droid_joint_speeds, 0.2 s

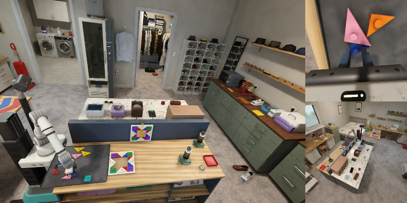R joints 45 18 118 8 41 -63, 396 -311 33, 10 2 -99, -20 98 0, 26. Torso joints 359. Base. Camera 801 -1061 1255, 20 83 -53, 98 -16 13

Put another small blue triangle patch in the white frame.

[0.00, 0.00, 0.00, 0.00, 0.00, 0.00, 0.98, 0.000, 0.000, 0.000, 0.00]
